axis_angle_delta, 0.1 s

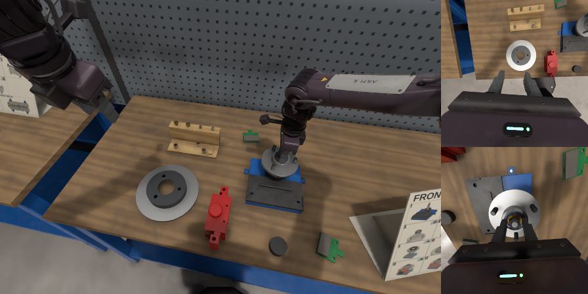R 571 -216 146, 0 0 -100, 98 -19 0, 33. L 440 233 455, 30 0 -96, -33 -94 -10, 43. Base. Head 0 50. Camera 133 0 720, 63 0 -77, 0 -100 0

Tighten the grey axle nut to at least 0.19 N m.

right position: 0.0 0.0 -0.1; rotation: 0.00 0.02 1.00 2.5; gripper: 0.0
left position: 0.0 0.0 0.0
base: 0.0 0.0 0.0
